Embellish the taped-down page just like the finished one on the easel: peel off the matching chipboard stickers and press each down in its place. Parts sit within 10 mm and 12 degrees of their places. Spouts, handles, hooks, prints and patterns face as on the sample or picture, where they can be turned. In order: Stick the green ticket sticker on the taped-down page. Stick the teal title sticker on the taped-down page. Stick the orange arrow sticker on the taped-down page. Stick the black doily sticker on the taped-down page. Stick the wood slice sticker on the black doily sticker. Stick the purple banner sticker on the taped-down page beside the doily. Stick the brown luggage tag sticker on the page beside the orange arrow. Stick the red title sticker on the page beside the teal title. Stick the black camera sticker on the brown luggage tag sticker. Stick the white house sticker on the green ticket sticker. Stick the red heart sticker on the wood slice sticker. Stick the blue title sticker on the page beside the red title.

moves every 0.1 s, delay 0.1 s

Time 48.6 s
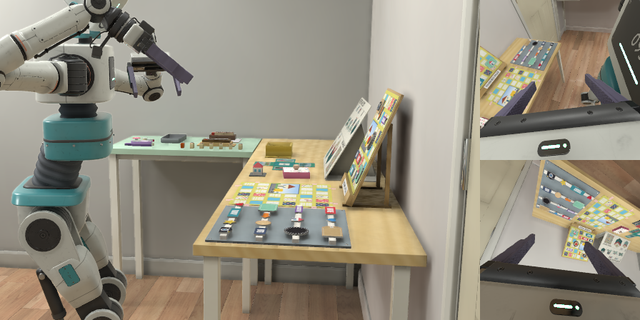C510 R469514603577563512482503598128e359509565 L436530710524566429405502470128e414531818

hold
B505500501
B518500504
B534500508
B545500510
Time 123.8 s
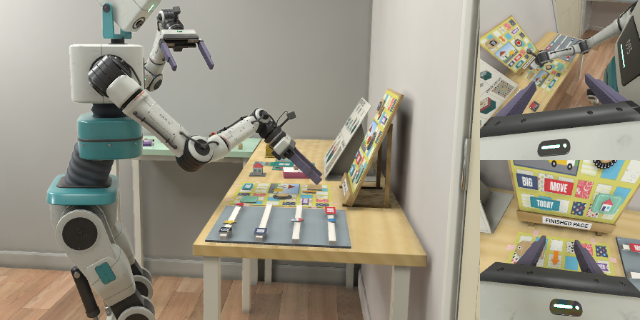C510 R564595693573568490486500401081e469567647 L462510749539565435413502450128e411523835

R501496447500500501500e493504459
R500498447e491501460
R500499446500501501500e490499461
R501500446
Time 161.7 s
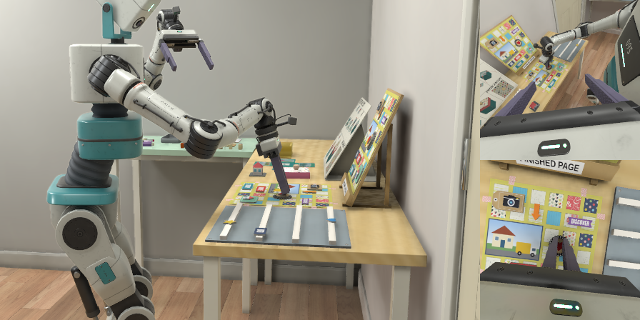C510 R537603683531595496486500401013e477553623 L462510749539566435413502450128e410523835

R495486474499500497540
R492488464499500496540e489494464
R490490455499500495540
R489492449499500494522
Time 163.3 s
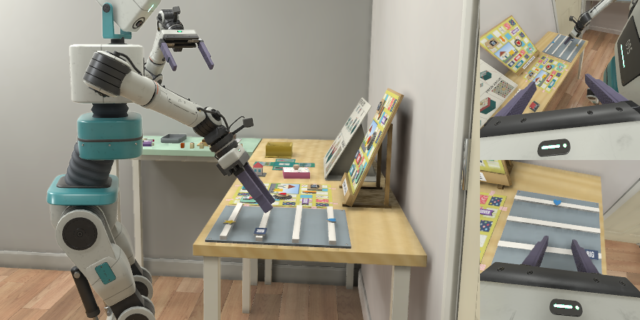C510 R520594603562578491486500401060e427506566 L462510749539565435413502450128e411523835

R491506460499500495500
R493508469499500496500
R496508481
R498506490500500499500
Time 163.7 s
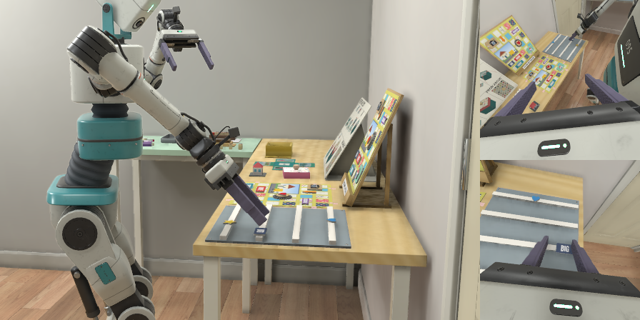C510 R516597585567573491486500401060e420497567 L462510749539565435413502450128e411523835

R499504496
hold
hold
hold
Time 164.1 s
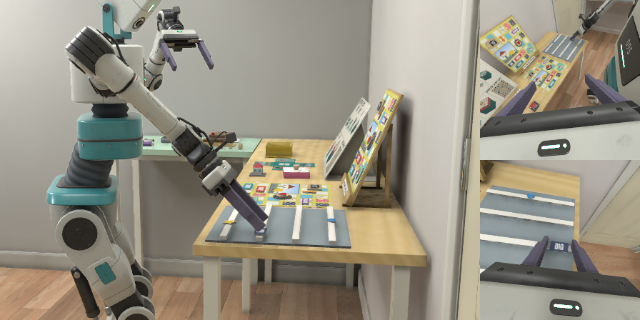C510 R515598582568573491486500401060e420497566 L462510749539565435413502450128e411523835

R500503500
R501507500
R501508500
R500506500
hold
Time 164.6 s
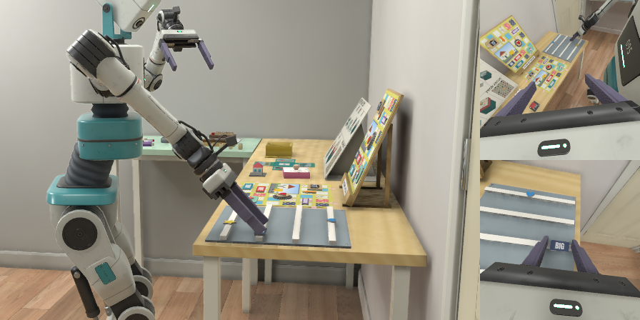C510 R515601582568573491486500401060e420499566 L462510749539565435413502450128e411523835

hold
hold
R500500500500501500474
hold
R501500500500500500500
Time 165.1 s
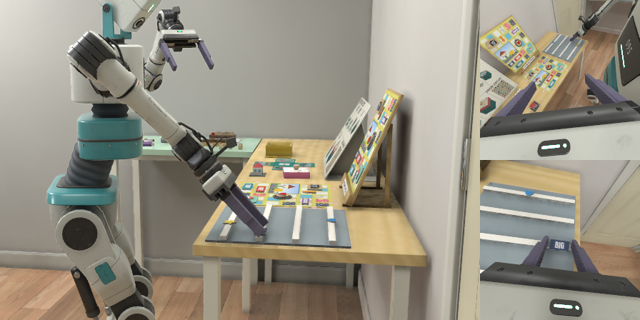C510 R515601582568573490485500401060e421499566 L462510749539565435413502450128e411523835

hold
hold
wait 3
R500498502
R500495505
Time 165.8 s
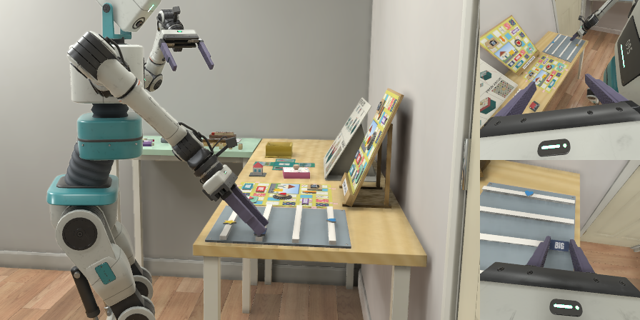C510 R515601582568573490486500401049e421500566 L462510749539565435413502450128e411523835

R500492511
R501490520
R501491530
R502492539
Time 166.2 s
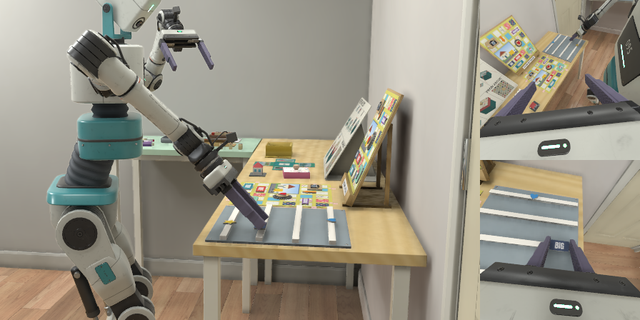C510 R515598587568573490486500401049e421499566 L462510749539566435413502450128e411523835

R503493546
R503494550
R503495552
R503496552
